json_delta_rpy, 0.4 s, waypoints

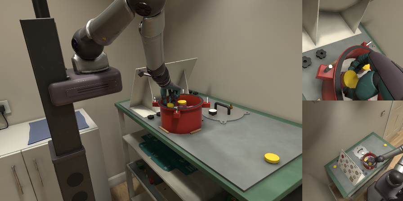R 386 -34 113, 0 0 -100, 90 43 0, 37, tips 15 19 124, 24 71 125, 7 72 126, -10 42 56, -22 42 51. Base. Camera -138 -818 471, 45 83 -33, 86 -50 -8

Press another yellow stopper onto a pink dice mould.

{"arm": {"position": {"x": -0.5, "y": 0.0, "z": -7.8}, "rotation": {"roll": 0.3, "pitch": -0.2, "yaw": -0.3}, "grip": 0.21, "thumb": {"thumb_x": 4.0, "thumb_y": 44.1, "thumb_z": -18.1}, "index": {"index_x": -3.0, "index_y": -22.1, "index_z": -7.1}, "middle": {"middle_x": -1.2, "middle_y": -22.1, "middle_z": -10.1}, "ring": {"ring_x": 0.0, "ring_y": 1.0, "ring_z": 1.0}, "little": {"little_x": 0.7, "little_y": -0.8, "little_z": 0.4}}, "base": {"forward": 0.3, "left": 0.3, "turn_left": 0.0}}
